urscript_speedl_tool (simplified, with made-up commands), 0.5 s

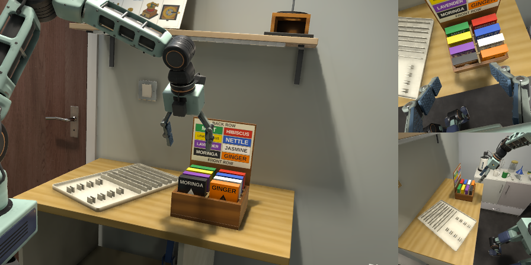R -10 243 991, 14 89 44, 96 -1 -28, 104. Base. Camera 503, 2 21 98, 100 -8 0

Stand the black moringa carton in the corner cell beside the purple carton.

halt
